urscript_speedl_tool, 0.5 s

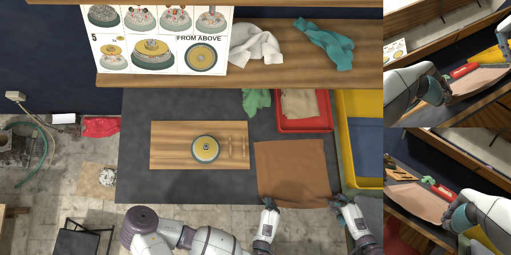R 577 1147 -15, -9 91 40, -8 -41 91, 0, tips 21 51 153, 33 62 155, 6 64 154. L 319 1147 -14, 21 78 59, -10 62 -78, 0, tips 20 -50 154, 30 -63 155, 6 -61 154. Base. Camera 1209, 0 97 26, 100 0 0

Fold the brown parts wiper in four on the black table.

speedl(in_tool([-0.007, 0.113, -0.007, 0.22, 0.08, 0.11]), a=5) # right
rq_move(255) # right
set_thumb([0.000, 0.000, 0.000]) # right
set_index([0.000, 0.000, 0.000]) # right
set_middle([0.000, 0.000, 0.000]) # right
speedl(in_tool([-0.018, -0.111, 0.019, -0.37, 0.19, -0.24]), a=5) # left
rq_move(255) # left
set_thumb([0.000, 0.000, 0.000]) # left
set_index([0.000, 0.000, 0.000]) # left
set_middle([0.000, 0.000, 0.000]) # left
set_base([0.000, 0.000, 0.000])
